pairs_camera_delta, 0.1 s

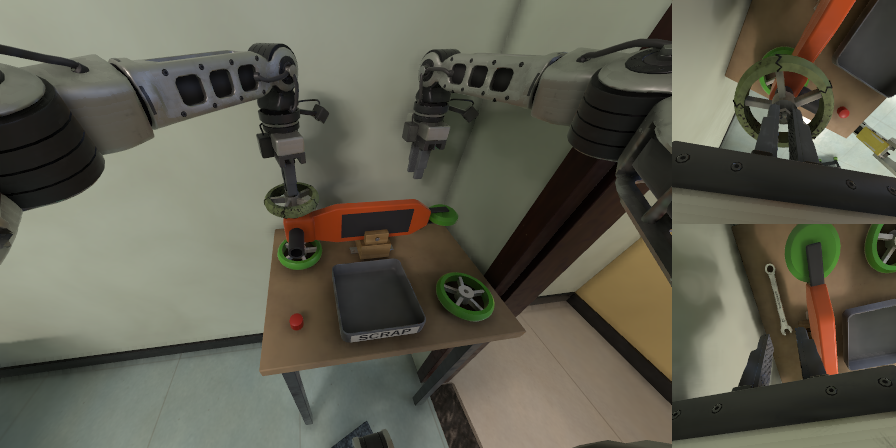R 198 -134 559, 0 77 64, 14 64 -76, 27. L -97 -79 478, 0 76 65, 41 59 -69, 12. Base. Head -11 40. Camera 467, 0 -76 -64

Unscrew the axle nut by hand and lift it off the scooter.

R: position x=+0 y=+0 z=+0 rotation rx=+0.0 ry=+0.0 rz=+0.1 grip=+1 | L: position x=+1 y=+0 z=+0 rotation rx=+0.0 ry=-2.1 rz=-1.6 grip=-12 | base forward=+0 left=+0 turn_left=+0.0
